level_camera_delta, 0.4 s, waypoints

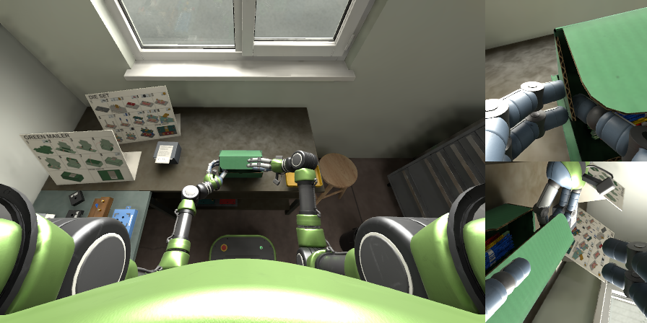R 48 733 366, -93 32 18, -35 -93 -14, 60, tips 0 -39 145, 12 38 147, -12 38 146. L -123 828 425, 16 26 95, 94 25 -23, 1, tips 0 12 145, 12 -8 145, -12 -5 143. Base. Head 0 62. Camera 1688, 0 88 47, 100 0 0

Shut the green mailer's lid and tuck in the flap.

R477492523539443450501t500500500i500500500m500501500 L500502500500500501499t500494498i500511495m500500500 B500500500
